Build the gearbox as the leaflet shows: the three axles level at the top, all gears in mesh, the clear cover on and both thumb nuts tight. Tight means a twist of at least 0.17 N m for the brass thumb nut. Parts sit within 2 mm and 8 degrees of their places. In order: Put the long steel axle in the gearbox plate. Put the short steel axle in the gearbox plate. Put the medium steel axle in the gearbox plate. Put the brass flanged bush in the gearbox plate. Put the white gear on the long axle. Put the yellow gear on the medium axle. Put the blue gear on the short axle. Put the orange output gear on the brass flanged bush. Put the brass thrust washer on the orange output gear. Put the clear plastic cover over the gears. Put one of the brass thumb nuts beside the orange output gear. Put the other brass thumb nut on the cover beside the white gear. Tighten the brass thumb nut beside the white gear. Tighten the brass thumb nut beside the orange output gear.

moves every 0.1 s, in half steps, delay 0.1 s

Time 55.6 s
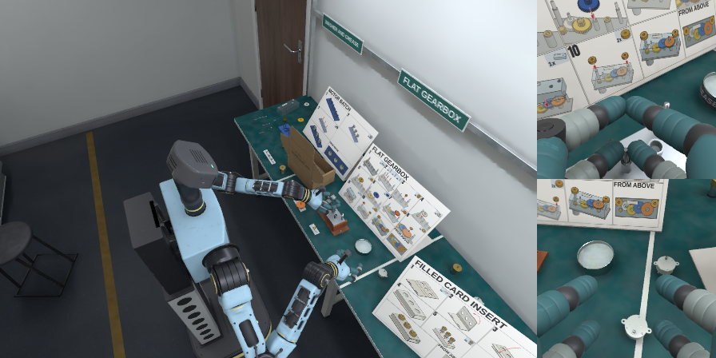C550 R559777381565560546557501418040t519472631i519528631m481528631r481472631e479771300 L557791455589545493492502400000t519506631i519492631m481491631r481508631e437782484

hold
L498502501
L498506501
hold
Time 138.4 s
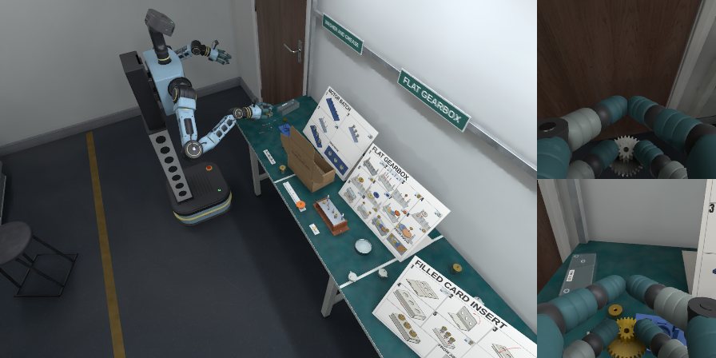C550 R486776609578531554557501418000t519492630i519507631m481513631r481486631e393766522 L417776749583551522525500403000t519507631i519493631m481486631r481513631e299769726

B485486500
B475476500
B466468500
B460461500
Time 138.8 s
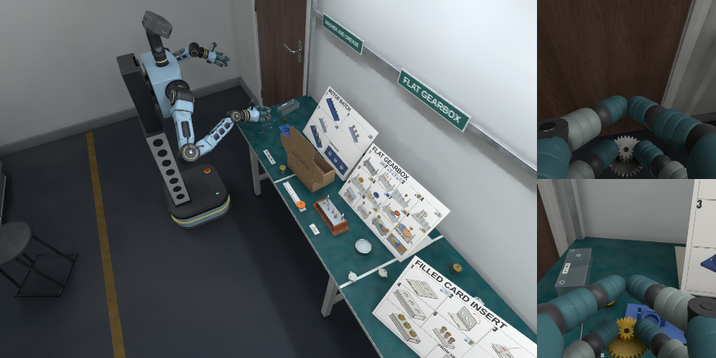C550 R482775601578531554557501418000t519492630i519507631m481513631r481486631e390766514 L414776740583552521525500403000t519507631i519493631m481486631r481513631e296769719

B456457501
B455457501
B457459500
B462464500
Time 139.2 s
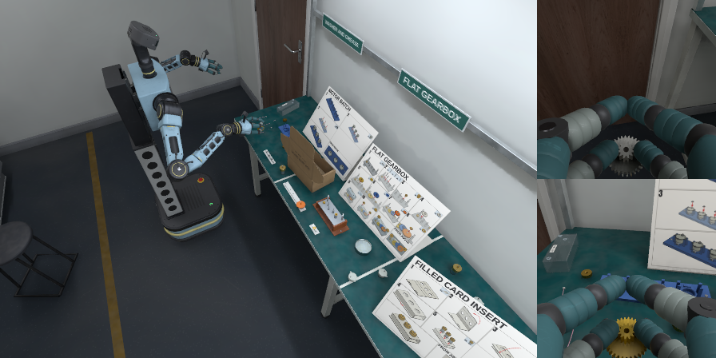C550 R471776573578531554557501418000t519492630i519507631m481513631r481486631e379766486 L403776712583551522525500403000t519507631i519493631m481486631r481513631e285769690

B469470500
R501500504 B478479500
B488489500
B496495500
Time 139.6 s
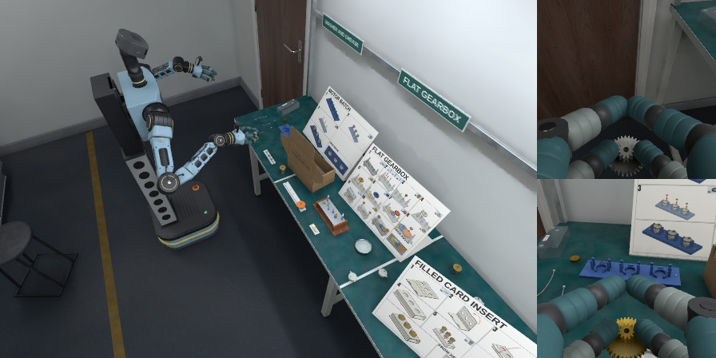C550 R466775560578531554557501418000t519492630i519507631m481513631r481486631e375766474 L397775699583551522525501403000t519507631i519493631m481486631r481513631e280769678

B500494500
B501488500
B501480500
B500473500
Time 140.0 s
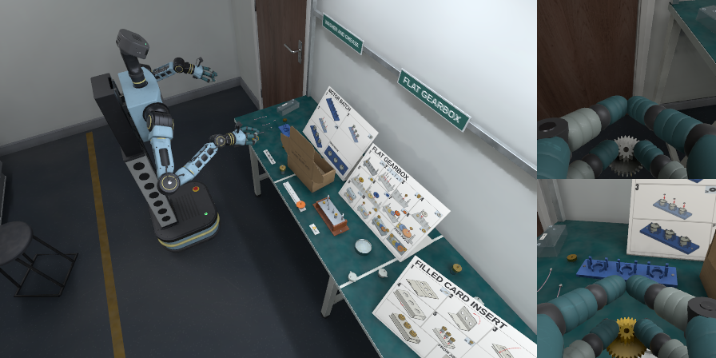C550 R468775558578531554557500418000t519492630i519507631m481513631r481486631e375766470 L399776698583552522525500403000t519507631i519493631m481486631r481513631e281769675

B500467500
B500462500
B500456500
B500451500
